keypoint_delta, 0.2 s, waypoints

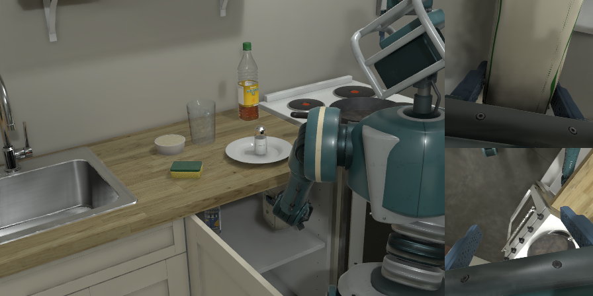R 474 332 1432, 0 100 0, -97 0 26, 110. L 170 982 1790, -29 22 93, -95 0 -30, 78. Camera 1108, -2 40 92, 100 5 0

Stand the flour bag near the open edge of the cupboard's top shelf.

L498490497509501503490501497
